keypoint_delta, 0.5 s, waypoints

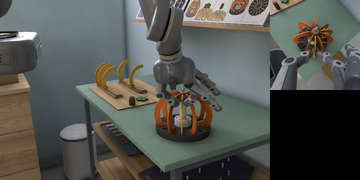R 129 279 801, 23 85 48, 96 -11 -26, 10, tips 0 -18 176, 30 103 172, 0 16 178, -30 105 171. Base. Camera 414, -1 29 96, 100 3 0

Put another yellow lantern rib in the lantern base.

R484465565471507491482506502t500500500i500520486m500500500r500519486 B500500500
